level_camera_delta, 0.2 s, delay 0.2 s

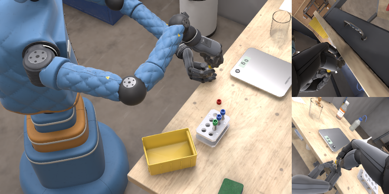R 141 1320 1195, 3 100 1, 98 -2 -20, 0, tips 18 42 122, 24 54 125, 6 56 125, -14 43 56. L 152 1385 1196, 93 -4 -37, 37 -8 93, 0, tips 25 -47 121, 25 -59 123, 6 -32 87, -14 -57 120. Camera 1409, -6 78 62, 100 7 0

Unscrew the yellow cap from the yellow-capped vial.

R496524497499490502500t502527487i499484493m500485492r500500500 L501500499500500501501t500490495i499511495m500494509r501507496
